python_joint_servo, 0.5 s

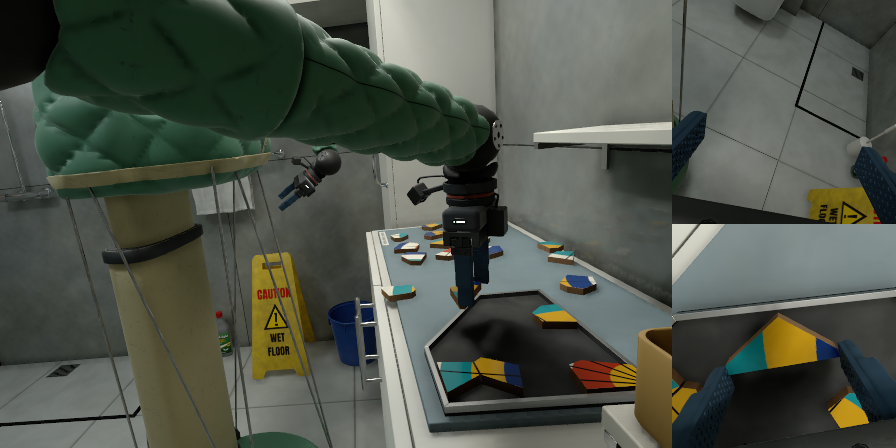R joints 55 64 -81 121 -115 78 80, 590 -313 82, 1 0 -100, 37 93 0, 78. L joints 8 97 -73 141 91 -77 63, 64 433 122, -82 -14 -55, -29 94 20, 110. Torso joints 859. Camera 515 -878 305, -20 96 -20, 98 18 -11
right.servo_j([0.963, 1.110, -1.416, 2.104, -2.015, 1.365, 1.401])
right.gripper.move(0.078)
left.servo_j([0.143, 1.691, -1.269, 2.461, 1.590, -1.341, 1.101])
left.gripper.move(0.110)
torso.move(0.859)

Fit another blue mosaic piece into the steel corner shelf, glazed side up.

right.servo_j([0.900, 1.295, -1.361, 2.052, -1.950, 1.267, 1.946])
right.gripper.move(0.069)
left.servo_j([0.143, 1.690, -1.268, 2.461, 1.591, -1.343, 1.101])
